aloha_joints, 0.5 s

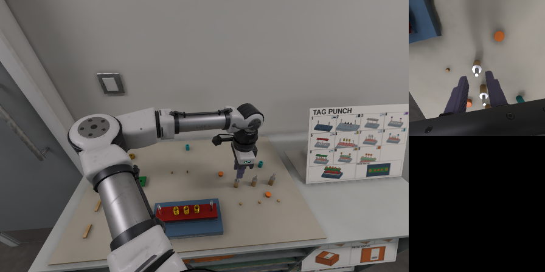R joints -37 105 89 117 -105 -85 11, 637 -162 982, -1 0 -100, 100 0 -1, 29. Torso joints 658. Base. Head -5 39. Camera 256 -7 1461, 78 -7 -63, -8 -100 0
[-0.652, 1.837, 1.552, 2.038, -1.831, -1.475, 0.200, 0.26, 0.658, 0.000, 0.000, 0.000, -0.084, 0.679]

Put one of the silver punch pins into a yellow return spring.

[-0.650, 1.835, 1.577, 2.047, -1.815, -1.449, 0.193, 0.26, 0.658, 0.000, 0.000, 0.000, -0.084, 0.679]
